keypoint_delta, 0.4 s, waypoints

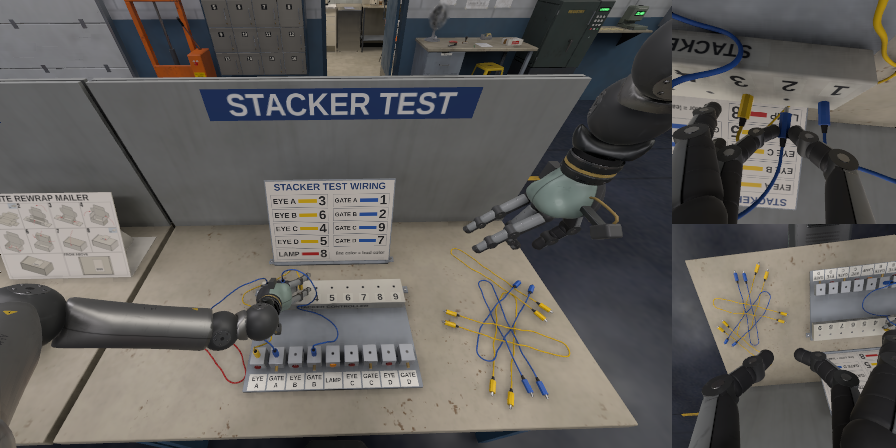R 345 356 307, 0 100 0, -100 0 0, 23, tips 0 -21 145, 23 103 129, 0 19 146, -23 103 129. L -163 693 431, 0 62 78, -100 2 -2, 9, tips 0 14 145, 23 -77 146, 0 -12 146, -23 -77 145. Base. Head 0 45. Camera 792, 0 71 70, 100 0 0

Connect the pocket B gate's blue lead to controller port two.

R500500500504499499495499499t500500499i500500500m500500500r500500500 L498510503512505497495504497t500493497i500500500m500511495r500500500 B500500500
